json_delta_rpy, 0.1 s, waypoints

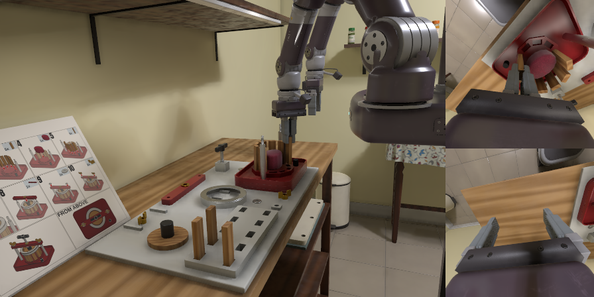R 323 -433 1029, 0 0 -100, 0 100 0, 94. L 343 -105 984, 0 0 -100, 81 59 0, 11. Base. Camera 80 936 1222, 42 -88 -24, -91 -42 -5

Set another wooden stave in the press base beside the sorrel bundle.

{"right": {"position": {"x": 0.1, "y": 0.6, "z": 0.2}, "rotation": {"roll": -0.1, "pitch": -0.1, "yaw": 0.0}}, "left": {"position": {"x": 2.9, "y": 0.6, "z": -4.3}, "rotation": {"roll": 0.1, "pitch": -0.2, "yaw": -0.5}, "grip": 0.00}, "base": {"forward": -0.1, "left": -0.4, "turn_left": -0.1}}
